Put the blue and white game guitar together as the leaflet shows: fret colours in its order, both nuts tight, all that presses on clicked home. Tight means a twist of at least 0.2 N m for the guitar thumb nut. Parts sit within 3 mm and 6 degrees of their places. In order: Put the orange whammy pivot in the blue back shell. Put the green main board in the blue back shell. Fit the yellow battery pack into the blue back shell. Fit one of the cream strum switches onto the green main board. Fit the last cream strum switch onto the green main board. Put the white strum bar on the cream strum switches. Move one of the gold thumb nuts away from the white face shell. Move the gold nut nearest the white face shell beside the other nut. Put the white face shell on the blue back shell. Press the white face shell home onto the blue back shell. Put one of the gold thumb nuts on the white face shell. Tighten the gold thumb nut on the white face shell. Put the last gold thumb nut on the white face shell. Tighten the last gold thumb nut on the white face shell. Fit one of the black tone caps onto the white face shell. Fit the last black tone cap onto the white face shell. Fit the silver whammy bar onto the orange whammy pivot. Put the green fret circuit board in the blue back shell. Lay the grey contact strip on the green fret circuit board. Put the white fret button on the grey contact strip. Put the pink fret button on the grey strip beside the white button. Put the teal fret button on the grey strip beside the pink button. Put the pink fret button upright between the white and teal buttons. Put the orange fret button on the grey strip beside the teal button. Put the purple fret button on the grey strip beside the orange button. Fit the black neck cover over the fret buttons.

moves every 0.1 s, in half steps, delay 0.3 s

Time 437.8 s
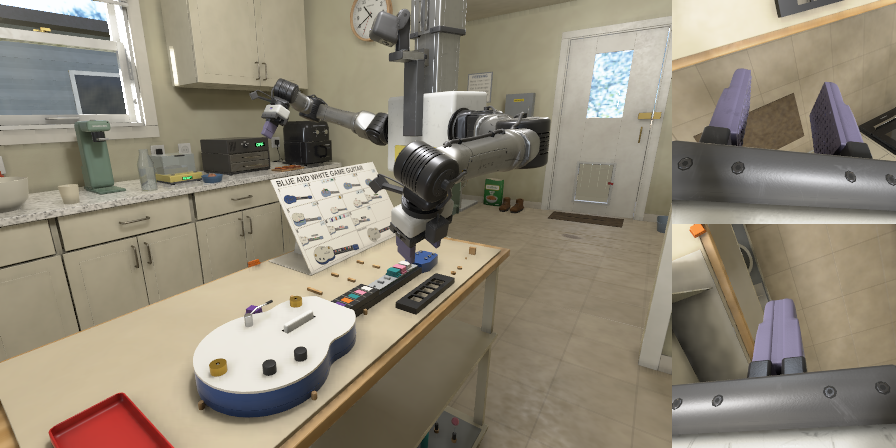C515 R436511605456585472442496581000e478486692 L522558416512586550588468534050e586513441

B503493421
L499500502 B503493420
B503494419
B504495420
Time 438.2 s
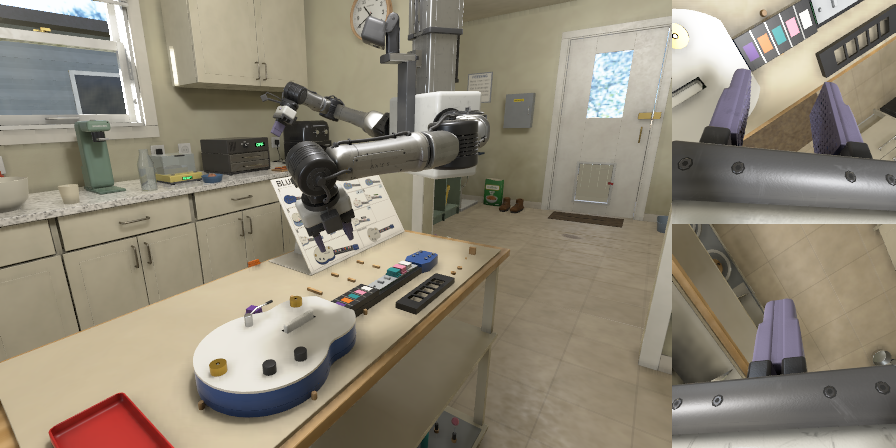C515 R442511642450585483462496592000e503486715 L481558437523586546594468513050e550513447

B504495422
B504495426
B505496430
B504496434
